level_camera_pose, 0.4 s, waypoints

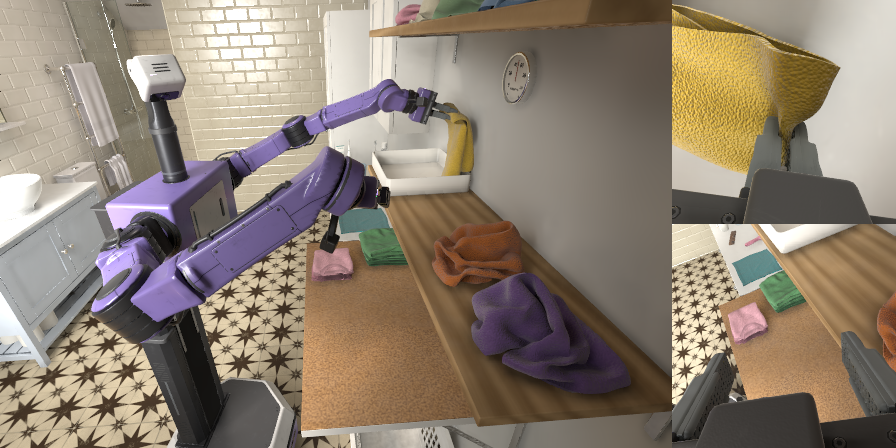R 34 271 609, 22 50 84, 97 0 -25, 94. L 351 215 1102, 95 30 6, 30 -96 2, 10. Base. Camera 1647, -2 47 88, 100 3 0
R509568402522550584597500475094 L588554525595530506530404502010 B500500500

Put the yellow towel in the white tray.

L560582524574567505567426504008
